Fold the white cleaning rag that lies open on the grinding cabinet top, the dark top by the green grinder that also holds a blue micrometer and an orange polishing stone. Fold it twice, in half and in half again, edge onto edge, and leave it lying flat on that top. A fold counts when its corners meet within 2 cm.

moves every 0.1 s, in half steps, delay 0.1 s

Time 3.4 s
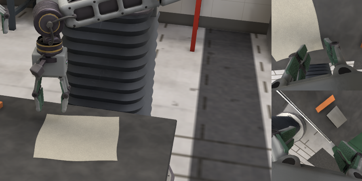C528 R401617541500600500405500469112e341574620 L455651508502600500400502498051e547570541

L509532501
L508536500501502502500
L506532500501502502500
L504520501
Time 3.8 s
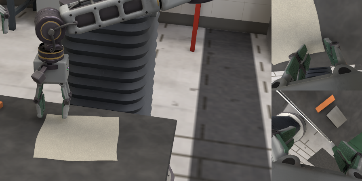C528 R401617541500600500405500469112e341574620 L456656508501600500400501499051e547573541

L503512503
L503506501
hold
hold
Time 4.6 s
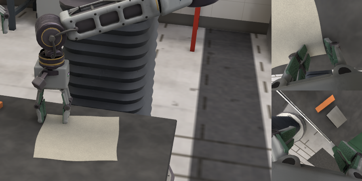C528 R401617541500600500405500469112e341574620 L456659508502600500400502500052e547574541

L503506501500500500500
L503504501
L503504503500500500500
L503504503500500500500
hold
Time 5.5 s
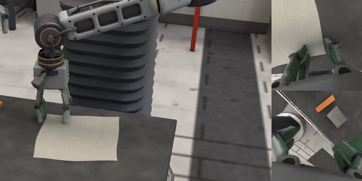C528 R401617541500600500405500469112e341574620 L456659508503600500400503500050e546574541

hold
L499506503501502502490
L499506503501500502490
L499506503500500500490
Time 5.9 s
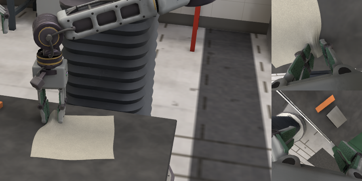C528 R401617541500600499405500469112e341574620 L455659508504600500400504500024e545574541

L499504503500500500490
L499504503500500500493
L497504503500500500494
hold
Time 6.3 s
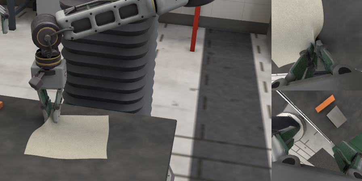C528 R401617541500600500405500469112e341574620 L455659508504600499400504500006e544574541

hold
hold
L511476503502500512500
L522454504501500525500
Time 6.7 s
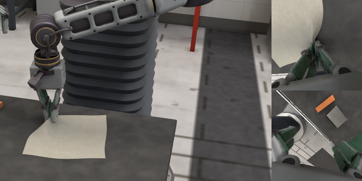C528 R401617541500600500405500469112e341574620 L454659508504600499400504500003e544574541

L539444503501498529500
L549452508500498527500
L555464508501496523500
L559476507501496523500e590500518
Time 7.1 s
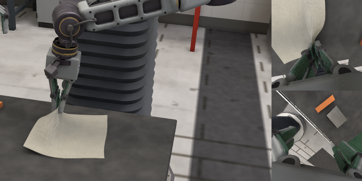C528 R401617541500600500405500469112e341574620 L461651509487599500401487499003e562572541

L561494506500496521500
L563506505498496521500
L559520507500496521500
L552530507500498521500
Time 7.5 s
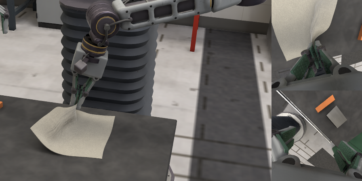C528 R401617541500600500405500469112e341574621 L473649510472596499404472496003e582574546

L539534504500498519500
L526530502498498515500
L511516503
hold
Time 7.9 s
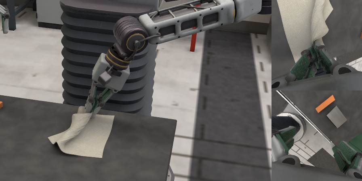C528 R401617541500600500405500469112e341574620 L481656511459591498409459495003e594580552

hold
hold
L503498501
hold
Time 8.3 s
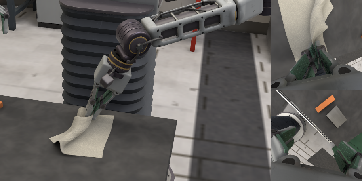C528 R401617541500600500405500469112e341574620 L481657511458591498409458495003e595580553

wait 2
L501498502
hold
L501498502501500502500
hold
L510496505500508500500
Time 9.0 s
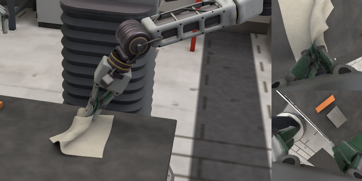C528 R401617541500600500405500469112e341574620 L482657511458591498409458495003e595580553

L524492509500522500500
L528490510499524503527e513500508
L518492505499514503500
hold
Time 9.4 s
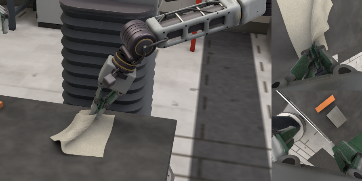C528 R401617541500600500405500469112e341574620 L485656512457590503410457505005e598581554

L501498502
hold
hold
hold
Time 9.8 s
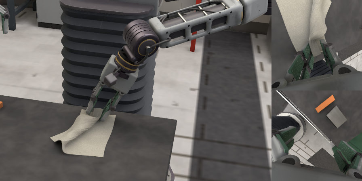C528 R401617541500600500405500469112e341574620 L485656512457590503410457507030e598580555

L505498503
L511498503500500492500
L523500501499500477500
L531500499498500467500
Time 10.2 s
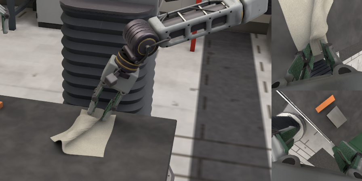C528 R401617541500600500405500469112e341574620 L487656512461592503408461507030e598580555

L539498498497500463500
L542496499498500467500
Re502502493 L542494499498500473500e485476492
L532478494497502478500
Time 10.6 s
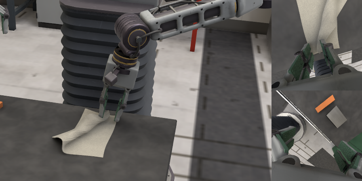C528 R401617541500600500405500469112e341574620 L495656511484599502402483507030e594575552

L510446486497504478500
L479434473498506480504
L447450458500510485500
L427470448500514492506
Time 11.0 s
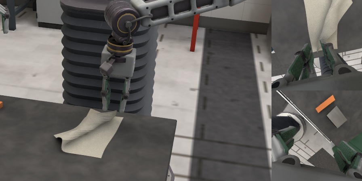C528 R401617541500600500405500469112e341574620 L495647507498600500401498510033e588569549

L419480444499516496500e397498467
L421486443499516498503e395498474
L421488443497514499500
L424494444497514499500
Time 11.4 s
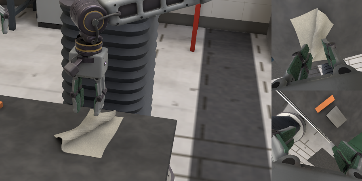C528 R401617541500600500405500469112e341574620 L478643494502600501402501521039e567568542

L424500446498514501500
L438518457498512501500
L465536475498508501500
L491540490496504501503
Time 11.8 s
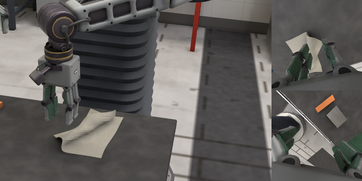C528 R401617541500600500405500469112e341574620 L464645484503600501405503530039e546571541

L503522497
L504504501
hold
L501498504
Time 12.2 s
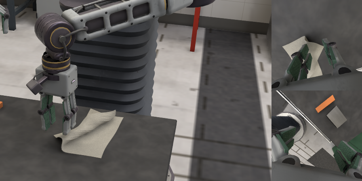C528 R401617541500600500405500469112e341574620 L463650483502600499405502531042e544575541

hold
hold
hold
hold
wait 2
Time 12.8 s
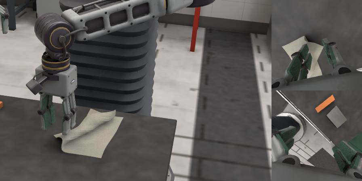C528 R401617541500600500405500469112e341574620 L463650484502600499405502531042e544575541

L503494501
hold
L503496503
hold
hold
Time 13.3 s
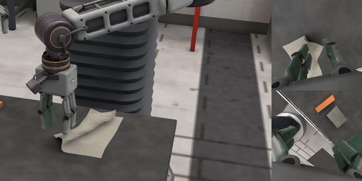C528 R401617541500600500405500469112e341574620 L463650484502600499405502531042e544575541

L502506506500502500500
L502526514500508500500
L504540518500512500500
L503540516500510500500
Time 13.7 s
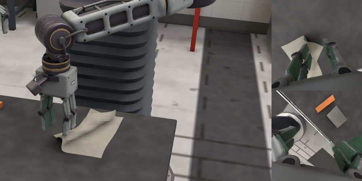C528 R401617541500600500405500469112e341574620 L463652485502600499406503533042e545576541

L503530510
L504518505500502500500
L503508503
L503508503
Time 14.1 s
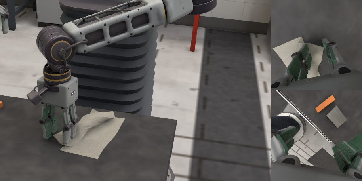C528 R401617541500600500405500469112e341574620 L463659486503600499407503537042e545579541

hold
L503506503
hold
hold
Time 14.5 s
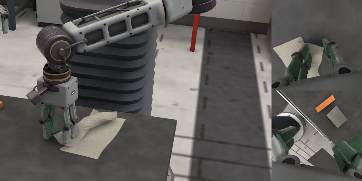C528 R401617541500600500405500469112e341574620 L463659486503600499407504538042e545579541

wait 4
L503506503500500500500
L503504503499500498500
hold
hold
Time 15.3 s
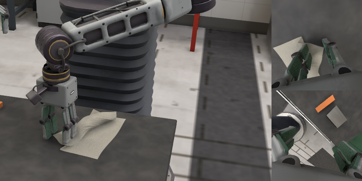C528 R401617541500600500405500469112e341574620 L463659487505600498407505538042e544579541

hold
hold
L503506503501500497500
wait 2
L505504503500500500500
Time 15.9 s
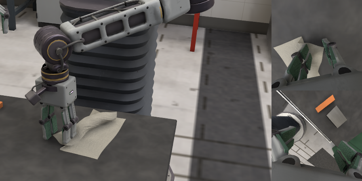C528 R401617541500600499405500469112e341574620 L463659487506600498408506538042e543579541

hold
hold
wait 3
L505506503500500500489
L508506500
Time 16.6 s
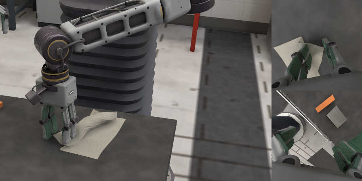C528 R401617541500600500405500469112e341574620 L463659487505600498408506538042e544579541

L512506498502500499479
L512506498
L511504501500500500490
L511504501500500500490
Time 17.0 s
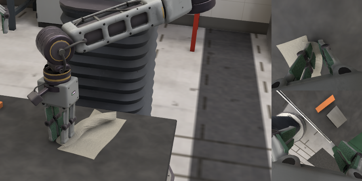C528 R401617541500600499405500469112e341574620 L464659486505600498408506538020e544579541

L512504498500500500493
L512504498499500498495
L511504501
hold
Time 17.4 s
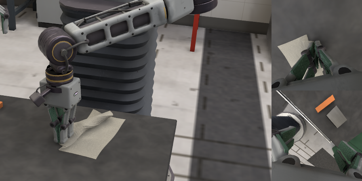C528 R401617541500600500405500469112e341574620 L466659485506600497408507538000e545579541

hold
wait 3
L504486501
L506474500502500499540
L506458500501500504540
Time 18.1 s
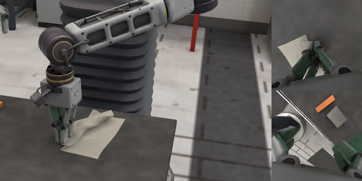C528 R401617541500600500405500469112e341574620 L467659485507600497408507538000e546579541

L509452501502500508540
L509462501502500508540
L508482500
L503496501503500501500
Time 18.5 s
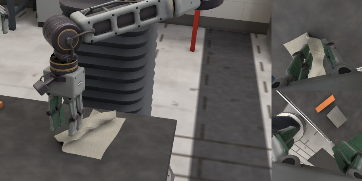C528 R401617541500600500405500469112e341574620 L468651485503600499407503538048e550576540

hold
hold
hold
hold
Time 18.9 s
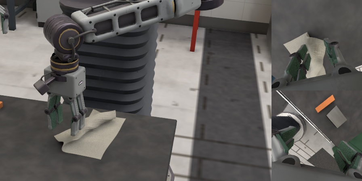C528 R401617541500600500405500469112e341574620 L468651485502600500407502538049e550576540

L495504506498494501487
L481518512497484499500
L475528514497480499484
L480526510497484499500
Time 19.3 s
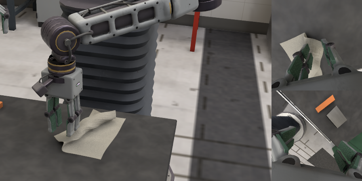C528 R401617541500600500405500469112e341574620 L465654486503600499405503531033e548577540

L492518507499492498500
L497512505
L503506503
L504504501
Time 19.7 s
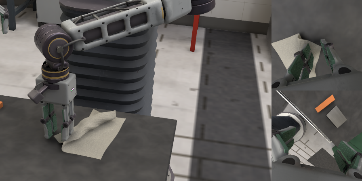C528 R401617541500600500405500469112e341574620 L463658487504600499404504526032e544579541

L503506501
L503506501
L503504501
hold
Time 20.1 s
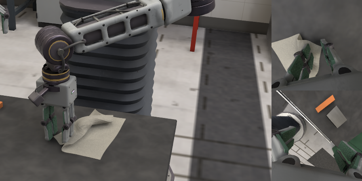C528 R401617541500600500405500469112e341574620 L463659487504600499404504526032e544580541

hold
hold
hold
hold
L503504503498500501500
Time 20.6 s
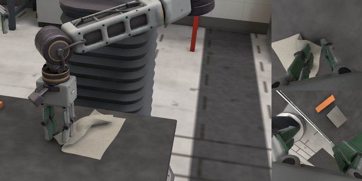C528 R401617541500600500405500469112e341574620 L463659487504600499404504526032e544580541

L503504503497500499500
hold
hold
L503504501500500500500
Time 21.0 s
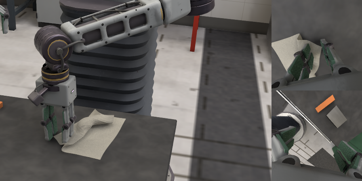C528 R401617541500600500405500469112e341574620 L463659487505600498404505526032e544580541

hold
hold
hold
hold
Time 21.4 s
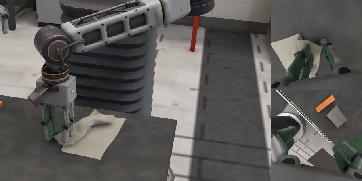C528 R401617541500600500405500469112e341574620 L463659487505600498404505526032e544580541

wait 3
L505506503500500500490
L509506501500500500490
L513504500500500500490
L513504500498500501490
